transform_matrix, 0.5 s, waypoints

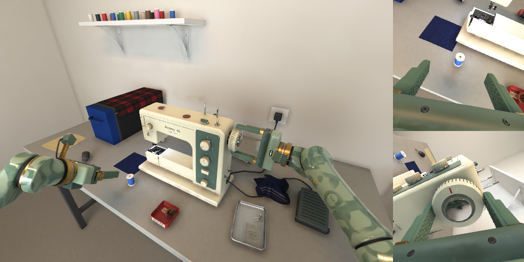R 684 57 248, 22 97 1, 18 -5 98, 78. L 509 462 151, 77 0 -64, 0 -100 0, 90. Base. Head 19 29. Camera 190 29 551, 82 28 -49, 32 -95 0
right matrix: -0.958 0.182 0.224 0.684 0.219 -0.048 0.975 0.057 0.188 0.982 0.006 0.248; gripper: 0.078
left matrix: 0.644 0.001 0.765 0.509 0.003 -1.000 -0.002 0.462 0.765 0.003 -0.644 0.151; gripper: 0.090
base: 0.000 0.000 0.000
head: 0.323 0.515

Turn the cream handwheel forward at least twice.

right matrix: -0.588 -0.779 0.216 0.683 0.130 0.173 0.976 0.057 -0.798 0.603 0.000 0.248; gripper: 0.068
left matrix: 0.644 0.000 0.765 0.509 0.003 -1.000 -0.002 0.462 0.765 0.003 -0.644 0.151
